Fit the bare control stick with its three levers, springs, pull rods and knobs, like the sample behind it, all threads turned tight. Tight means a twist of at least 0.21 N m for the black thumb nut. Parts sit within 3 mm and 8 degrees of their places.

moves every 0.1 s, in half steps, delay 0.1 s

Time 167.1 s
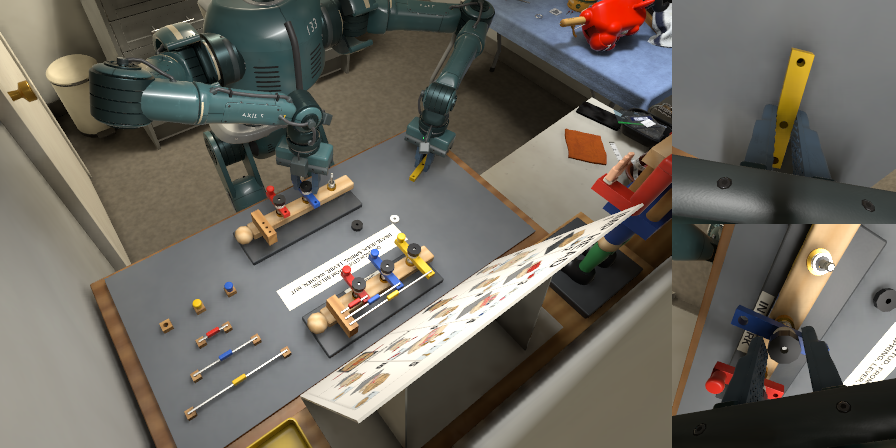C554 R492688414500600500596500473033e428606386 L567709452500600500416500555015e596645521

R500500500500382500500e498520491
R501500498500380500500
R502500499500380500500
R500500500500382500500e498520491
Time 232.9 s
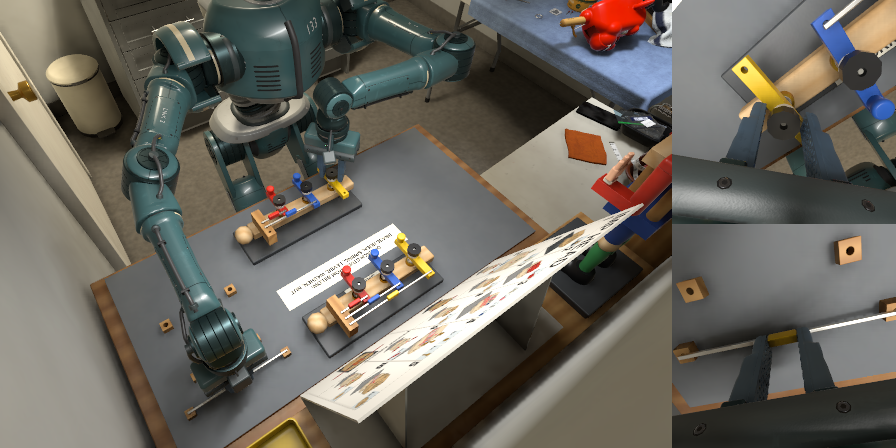C554 R465705312500600500583500556025e430639377 L507688423500600500404500528033e571635463

L500498500500380500500
L500500500500380500500
L501500498498382499500
L501500498498382499500
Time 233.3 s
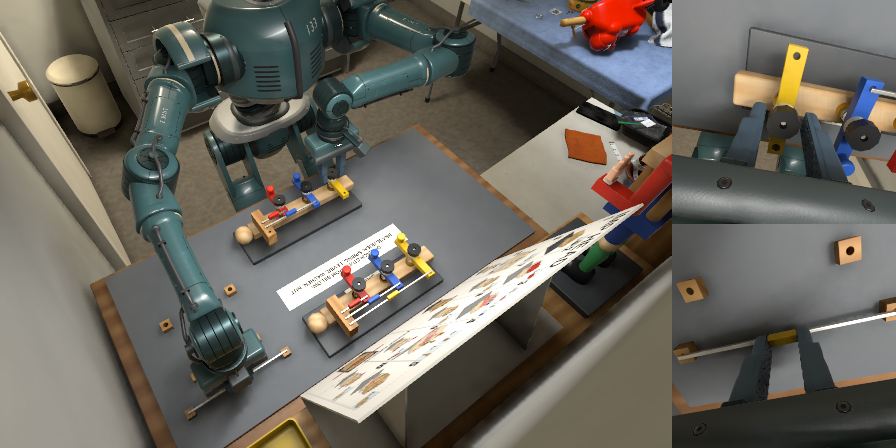C554 R465705312500600500583500556025e430639377 L507688423500600500423500436033e570633464

L500500500500384500500e498484501
L500502500500384500500
L500500500500390500500
L500500500499430502500
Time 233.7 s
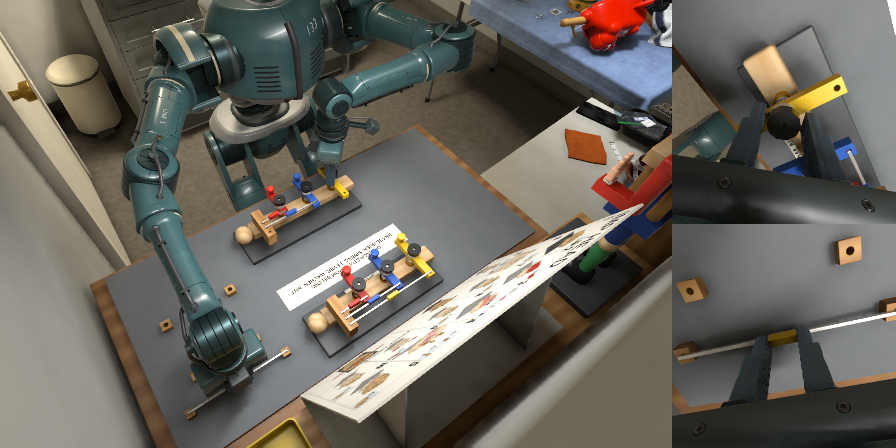C554 R465705312500600500583500556025e430639377 L507688423500600500499500400033e570630464

L500500500500474500500
L500500500500496500500
hold
L500500500500508500467
